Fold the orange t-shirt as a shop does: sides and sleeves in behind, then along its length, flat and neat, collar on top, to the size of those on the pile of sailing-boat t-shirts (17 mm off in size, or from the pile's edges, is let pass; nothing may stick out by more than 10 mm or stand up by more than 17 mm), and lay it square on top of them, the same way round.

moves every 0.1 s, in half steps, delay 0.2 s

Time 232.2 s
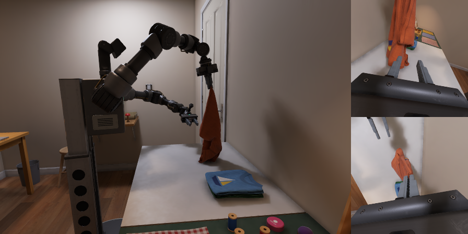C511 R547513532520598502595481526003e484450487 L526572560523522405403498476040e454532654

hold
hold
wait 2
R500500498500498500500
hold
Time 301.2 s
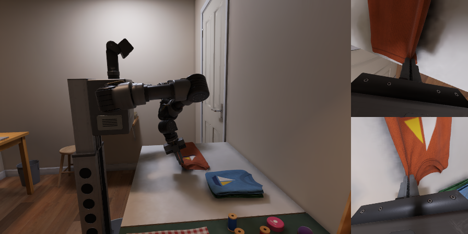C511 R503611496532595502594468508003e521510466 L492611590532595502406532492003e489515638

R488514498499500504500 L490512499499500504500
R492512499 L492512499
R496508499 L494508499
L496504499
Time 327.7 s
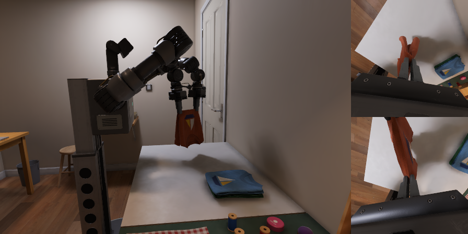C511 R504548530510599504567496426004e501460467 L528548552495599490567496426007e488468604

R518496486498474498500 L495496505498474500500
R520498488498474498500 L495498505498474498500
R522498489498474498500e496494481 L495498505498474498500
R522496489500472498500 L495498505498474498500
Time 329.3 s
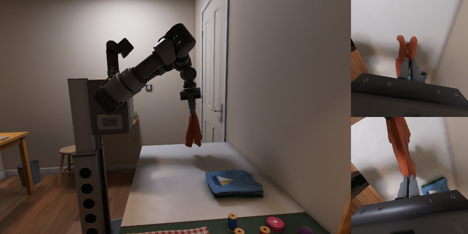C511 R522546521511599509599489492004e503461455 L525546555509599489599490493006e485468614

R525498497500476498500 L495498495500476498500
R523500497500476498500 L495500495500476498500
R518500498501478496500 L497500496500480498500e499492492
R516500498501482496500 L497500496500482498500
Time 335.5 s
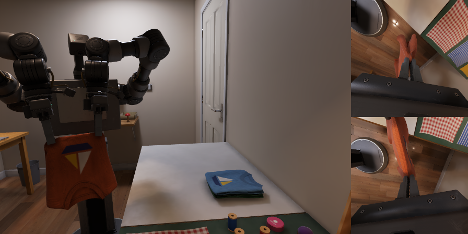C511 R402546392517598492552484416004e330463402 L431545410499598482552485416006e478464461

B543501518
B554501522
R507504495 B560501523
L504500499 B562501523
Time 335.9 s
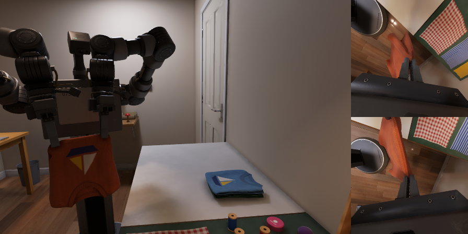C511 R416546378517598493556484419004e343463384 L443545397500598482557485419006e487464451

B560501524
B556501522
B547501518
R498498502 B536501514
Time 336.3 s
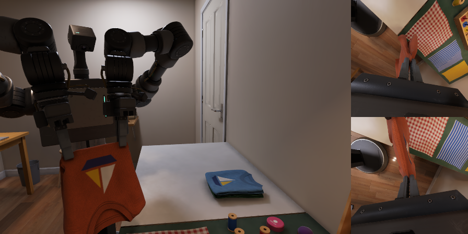C511 R436546357517598494561485422004e363463360 L463546378501598482562486423006e502464436

B523500509
R493494507 L493494507
B501500506
B500500515
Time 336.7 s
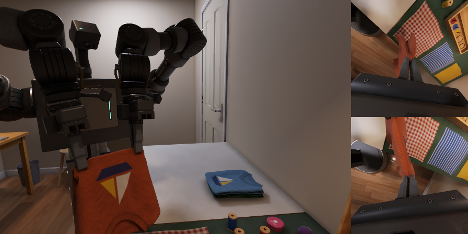C511 R446546349517598495564485424004e372463349 L472546371501598483564486425006e509464430

B502500528
R508502499500498502500 L508504499 B504500538
B505500548
B505501556
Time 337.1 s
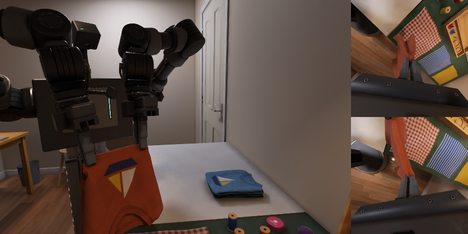C511 R454546353518598496569484429004e381462348 L478545377503598483570485430006e512464438

R499498504 B505501564
L497496506 B506501569
B506501574
B507501578
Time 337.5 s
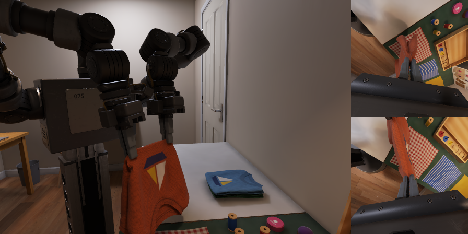C511 R476546365518598499581485443004e406462346 L495545392506598483581485444006e518464458

B507501579
L500500502 B507501581
B507501580
B507501578
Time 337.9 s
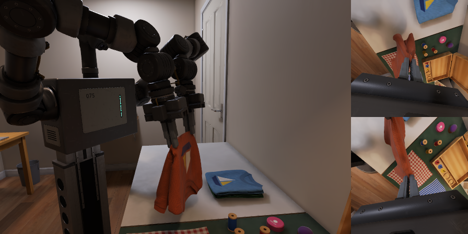C511 R501546385518598504592485464004e437462350 L513546416510598485592486464006e519464486

B506501573
B506501569
B505501562
B505501554
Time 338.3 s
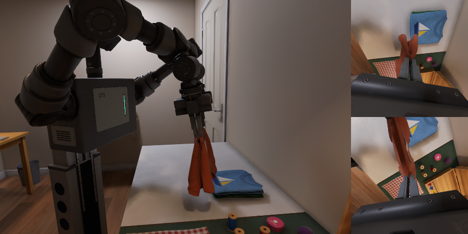C511 R519546409516598507598485485004e464462361 L524546442513598488598485486006e515464511

L498498498 B504501545
B503501535
R499500496 B502501525
B501501515
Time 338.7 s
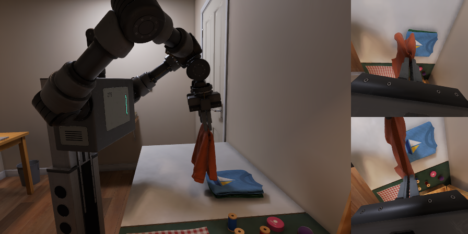C511 R528546425515598509599485499004e480462370 L528545459514598490599485499006e509464526

L499500496
R498498498
hold
hold
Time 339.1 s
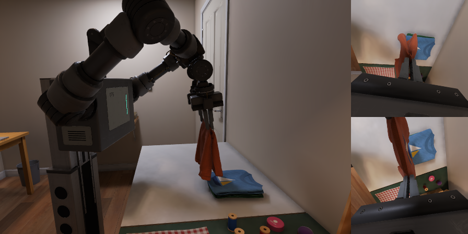C511 R529546428515598510599485502004e483462372 L528546462515598490599485502006e508464528

hold
B500500500
hold
hold
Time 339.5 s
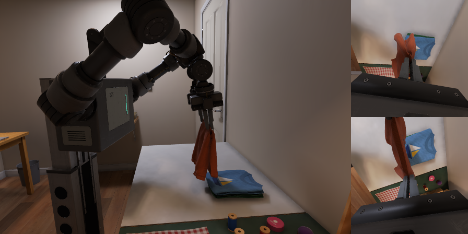C511 R529546428515598510599485502004e483462372 L528546462515598490599485502006e508464528

hold
hold
hold
hold
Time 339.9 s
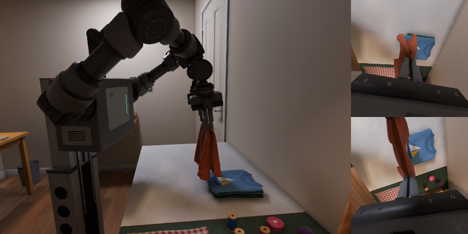C511 R529546428515598510599485502004e483462372 L528546462515598490599485502006e508464528

hold
hold
hold
hold
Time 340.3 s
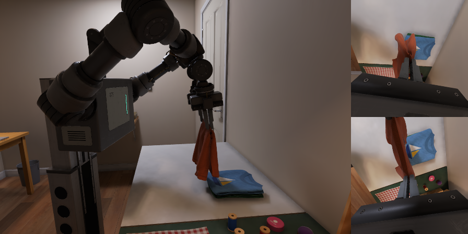C511 R529546428515598510599485502004e483462372 L528546462515598490599485502006e508464528

hold
R506500501 L506500501
R512500500500500498500 L512500500500500498500
R520500501501500496500 L518500500
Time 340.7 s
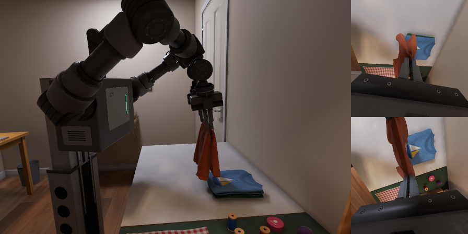C511 R529546428515598510599485502004e483462372 L529546462515598490599485502006e508464528

R524500499 L524500499501500496500
R530500500501498496500 L530500500501500496500
R536500501499498494500 L534500500501498494500
R542500499499498492500 L540502501499498494500
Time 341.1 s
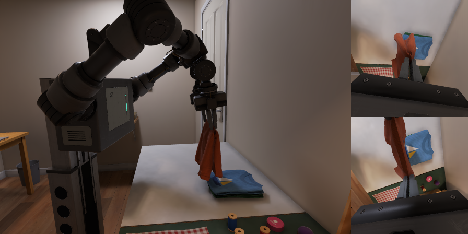C511 R534546428517598511598483502004e484463373 L534546462517598490599483502006e508465527

R546502500501498492500 L546502502499498492500
R552502501501498492500 L550502500499498492500
R554504501499498490500 L552504501501498492500
R554504501499498490500 L553504499501500490500
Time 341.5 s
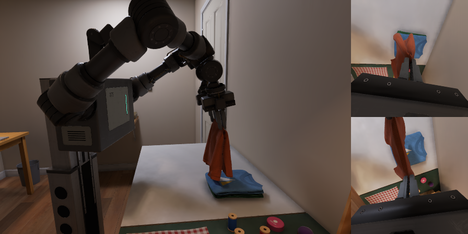C511 R544546428522597511597478503004e486465376 L543546462522597490598478503006e509467526

R554504501501498490500 L552504501501500490500
R554504501501500490500 L550504500499498490500e503506488
R552506501499500490500 L552506501499498490500e503506488
R552506501499498490500 L552506501501498490500
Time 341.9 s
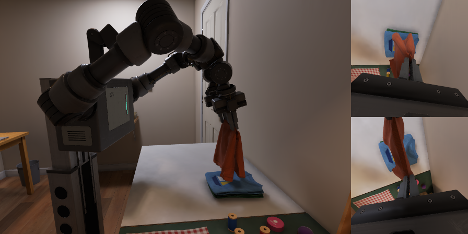C511 R555547428528595511596471504004e489469380 L554547462528596491596472504006e510469523

R552506501501498490500 L550508500501498490500
R553510499501498490500 L550510500499498490500
R552512501502498488500 L550512500499498490500
R550516502500498488500 L548514502501498490500
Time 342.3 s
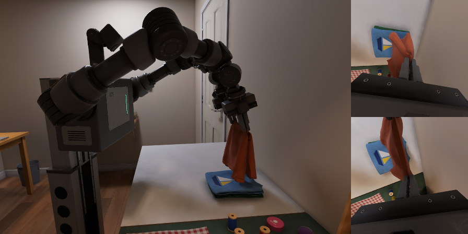C511 R566549428534593512594465505004e492472384 L565549462534594492594466505006e512471520

R550516502499498490500 L546518502502498488500
R548518500501498490500 L546518502500500488500
R544518502501498490500 L542518501499500490500
R538518499501500490500 L538516501501498492500
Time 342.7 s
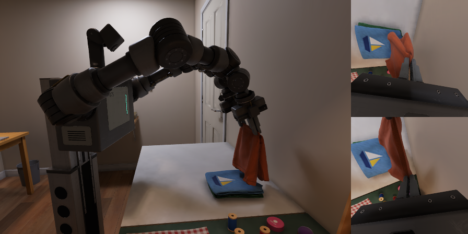C511 R577552428540591513591459506004e496478387 L575553462541591493591459506006e514476518

R532516500501500492500 L532516500501498492500
R526514501501498492500 L526514499
R524510501499498494500 L522512501501500494500
R518508500499500496500 L516508502
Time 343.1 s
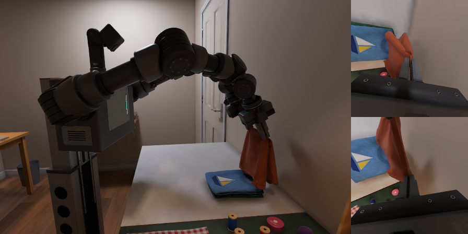C511 R584556428545588513588454506004e498483389 L582556462546589493589455506006e516480515

R512506502501500496500 L512506502501500496500
R506504501
hold
hold
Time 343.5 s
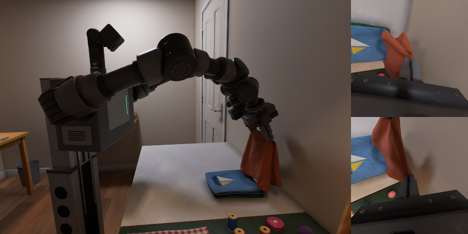C511 R587558429547587513587452506004e499485390 L585558462548588494588453506006e516481515

hold
R500498500 L500500500
hold
hold
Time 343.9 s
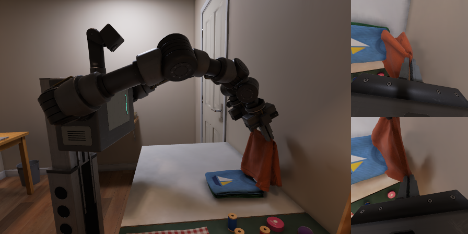C511 R587558429547587513587452506004e499485390 L585557462548588493588452506006e516481514

hold
hold
hold
hold
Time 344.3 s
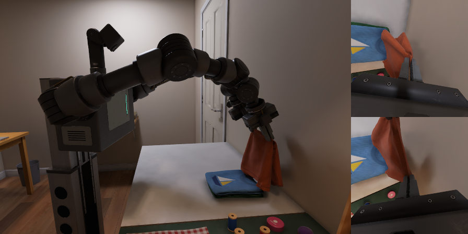C511 R587558428547587513587452506004e499485390 L585558462548588494588453506006e516481514

hold
hold
hold
hold
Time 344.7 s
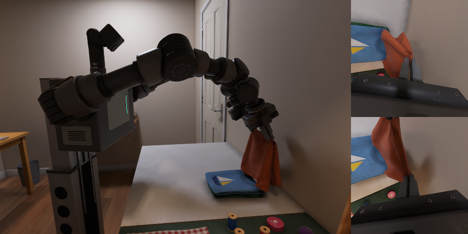C511 R587558428547587513587452506004e499485390 L585558462548588493588453506006e516481514

hold
hold
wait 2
R504498501500500502500 L502500500498498502500
R508498501499500506500 L506500501498498504500
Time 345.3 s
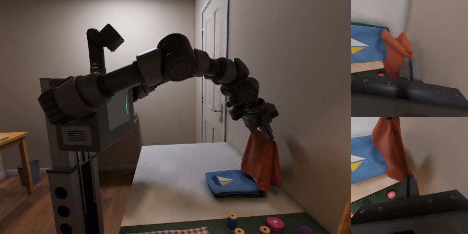C511 R587558428547587513587452506004e499485390 L585558462548588493588453506006e516481514

R512502502499500508500 L512502503499500508500
R516502504499500510500 L516502504499500510500
R516504502499500510500 L516504504499500510500
R514504502498500512500 L514504502498500512500
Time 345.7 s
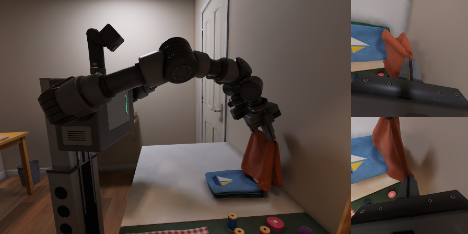C511 R589558429542590513590457507004e500488397 L587558462543590493590457507006e516483513

R512506502498500512500 L512504502500500512500
R510506503499500510500 L508504501501500510500
R506506503499500508500 L504506501499500508500
R502506500499500508500 L500508500499500508500
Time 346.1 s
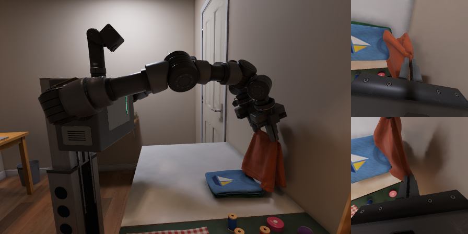C511 R592559429535593512593464507004e502496410 L589559463536593493593464507006e517486507

R496508501499500506500 L496508499499500508500
R490510501499500506500 L492510499499500506500
R486510496 L488510498
R482510498e500490488 L482510500500500502500
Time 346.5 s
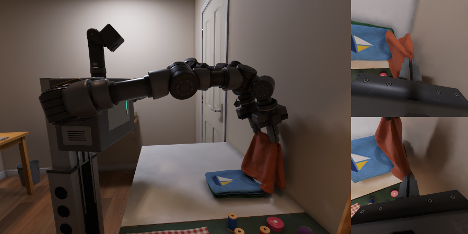C511 R591561429530595512595469507004e502500414 L589561463531595492595470507006e517488505

R480510497e500478472 L480508499
R474506499500500500500e499472458 L476504499500500498500e499484520
R472502496500500498500 L472502496501500496500
R468500496501500496500 L470502496501500494500
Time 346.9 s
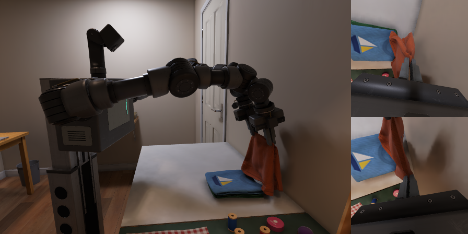C511 R588563429530595512595469507004e502496408 L585563462531595492595470507006e517487509

R470502496501500494500 L470504496
R472504498501500494500 L472504498501500496500
R474508499501500496500 L474506499501500494500
R474506499501498496500 L474508499501500494500
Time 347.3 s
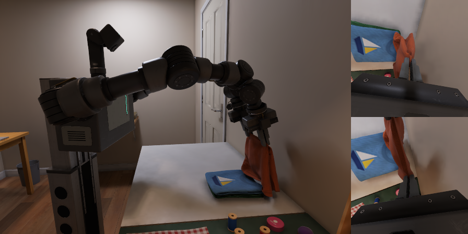C511 R582563428534593512594465506004e501491395 L579563462534594492594467507006e517484514

R474508499501498494500 L476510499501500494500
R474510499501500494500 L476510499501500494500
R478510499501500494500 L478510497
R482510500501500496500 L482508500499500496500
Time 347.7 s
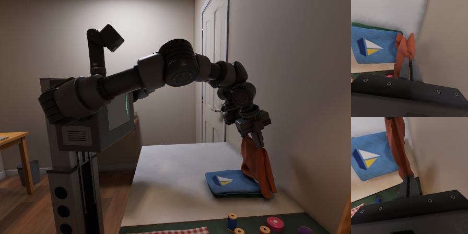C511 R576565428537592512592462507004e500489386 L574565462538592493592462507006e517484517

R486508500 L486508500
R490506501500500498500 L490506501500500498500
R494502501
hold
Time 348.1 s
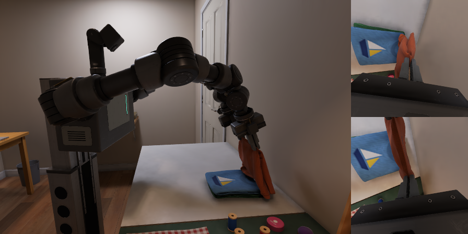C511 R573567428539591513591460507004e499489382 L571567462540591492591460507006e517484519

hold
hold
R500500500
hold
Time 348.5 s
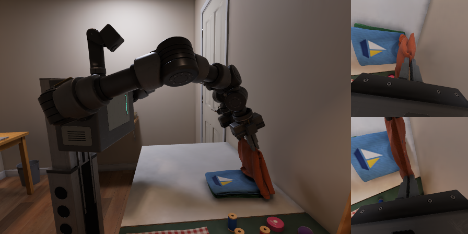C511 R573567428540591513591459506004e499489381 L571567461540591493591460507006e517484519

L500500500500500498500
hold
hold
hold
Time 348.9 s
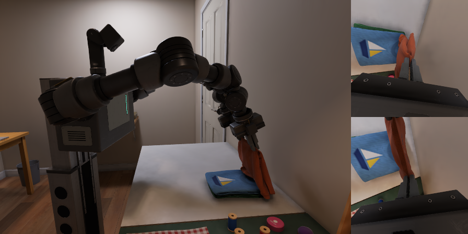C511 R573567428540591513591459506004e499489381 L571567462541591493591459507006e517484519

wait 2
R502496500500500498500 L500496500500502500500
R504494499 L504492501500502498500
R506490499500500498500 L506486501
R508486501500500498500 L508484501500500498500
R512482502501500496500 L512482500500500498500
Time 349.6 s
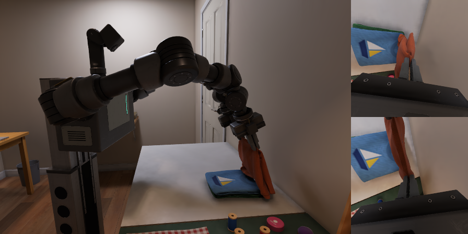C511 R574566428541591513591458506004e499489381 L572566462542591492591459506006e517483519

R516480502 L516482502501500496500
R518480500501500496500 L518480502501500496500
R520478501499498496500 L520480503501500496500
R522480503499498494500 L520480501501500496500
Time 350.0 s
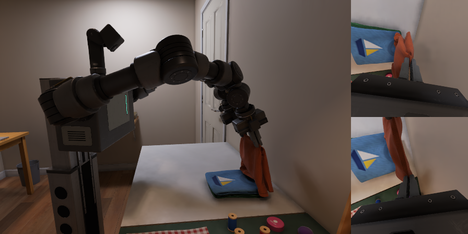C511 R577562428542590513590457506004e499488383 L575562462544590493590457506006e517482518

R522482503501500494500 L520482501501500496500
R522486501501500494500 L522486501501500494500
R524488501501500494500 L522490501501500494500e497494492
R524490501 L524490501501500494500
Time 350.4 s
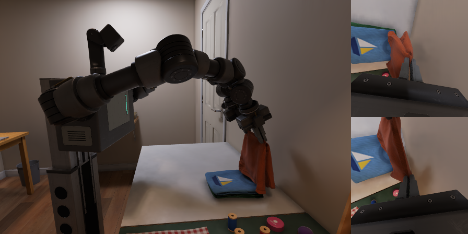C511 R582559428546588513588453507004e499487385 L579559462546588493589454506006e516481517

R526492501501500494500 L526490503501500494500
R526492503501500494500 L526492503499500494500
R526494501501500492500 L526494501499500494500
R526494501499500492500 L526494501501500494500
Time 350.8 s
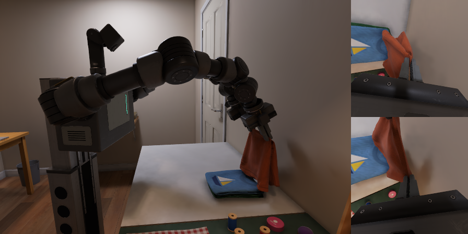C511 R587557429549586514587450506004e500488388 L584557462550586493587451506006e516481516

R526496501499500494500 L526496501501500494500
R526498501501500494500 L526498501501500492500
R526500501501500492500 L528500504501498492500
R528504502501500490500 L528504502501500492500
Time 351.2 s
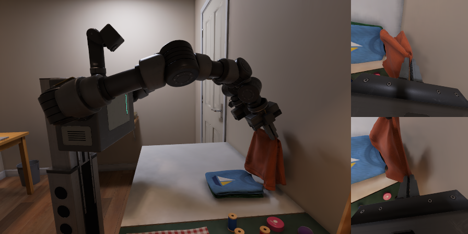C511 R592556429552584514584447506004e501490392 L590556463553584493585447506006e516482514

R528508502501500492500 L526508499501500492500
R522512501501500494500 L522512499501500494500
R516514502501500494500 L516514500499500494500
R508516501 L508516501
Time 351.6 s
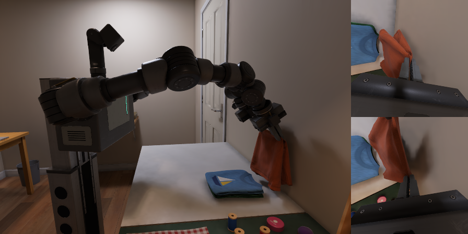C511 R598558429556581514582442506004e502494394 L595558463557582494582443506006e517485512

R502520500 L500520502
R498520500 L498520500
R498518500 L500518500
R500514500 L500514500
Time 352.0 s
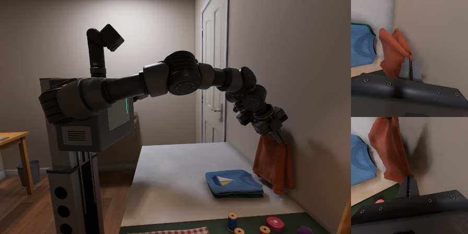C511 R599562429558580514581441506004e502496393 L596562463559581494581441506006e518488513

R500510498 L500512500
R500506500
hold
hold
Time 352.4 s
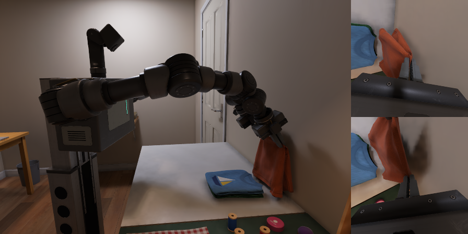C511 R599564429558580514581441506004e503498393 L597565463559581494581441506006e519490513

hold
hold
hold
hold
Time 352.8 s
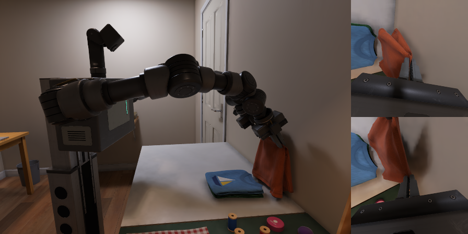C511 R599564429558580514581441506004e503498393 L597564463559581493581441506006e519490513

hold
hold
hold
hold
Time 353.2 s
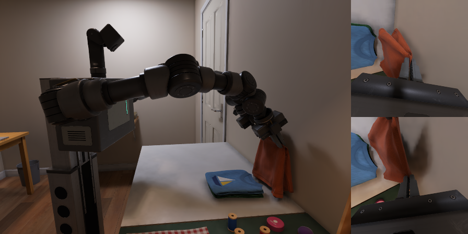C511 R599564429558580514581441506004e503498393 L597564463559581493581441506006e519490513

hold
hold
R496500499500500502500 L494500499502500502500
R492500499 L490502499501498504500
R486502498498500502500 L486502498
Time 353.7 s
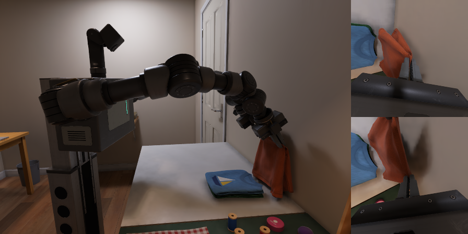C511 R599565429557581514581442506004e503498393 L596564463558581494581442506006e519490513

R482504498 L482504500500500502500e498490502
R478504499500500502500 L478504499500500502500
R474504499 L474506499
R468506498 L470508498500500502500
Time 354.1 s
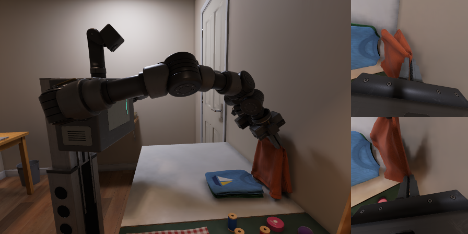C511 R595565429556582513582443506004e502496391 L593565462557582494582443506006e518488513

R466508496500500502500 L466508498
R464510497 L464508495
R464510497 L464510497
R464512497 L464510497
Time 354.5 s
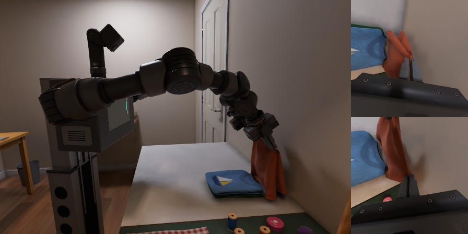C511 R589567428555582513582443506004e501494384 L586567462556582494583444506006e518487515

R466512498 L466512498
R466514498 L466514496
R468514498500500498500 L468516498
R470516498e496510471 L470518498
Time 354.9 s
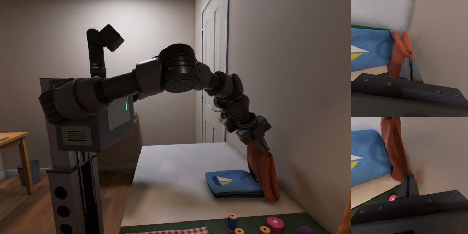C511 R581570428555582513582444506004e500493379 L579570461556582494583444506006e518487517

R470520498500500498500e496514471 L470520500500500498500
R470522498501500496500e497510477 L470520498501500496500
R470522498 L470520498501500496500
R470520498501500496500 L470520498e499500490
